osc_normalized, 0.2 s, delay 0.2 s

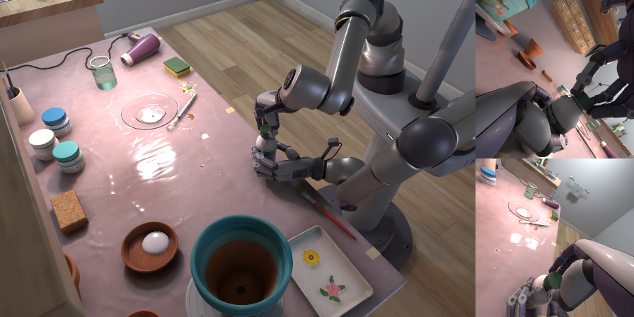R 552 3 140, 1 0 -100, -4 -100 0, 28, tips 10 29 136, 24 72 137, 6 75 138, -13 68 134. L 552 -6 62, 30 -95 -5, -95 -30 1, 41, tips 16 -20 136, 25 -78 138, 5 -79 137, -14 -81 134. Camera 887 596 779, -26 -62 -74, -92 39 0

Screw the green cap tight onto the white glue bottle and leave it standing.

[-0.002, -0.003, -0.001, 0.000, 0.000, -0.077, 0.75, 0.007, 0.002, -0.002, 0.000, 0.000, 0.000, 0.000, 0.000, 0.000, 0.000, 0.000, 0.000, 0.000, 0.000, 0.000, 0.000, 0.000, 0.000, 0.63, 0.000, 0.000, 0.000, 0.000, 0.000, 0.000, 0.000, 0.000, 0.000, 0.000, 0.000, 0.000]
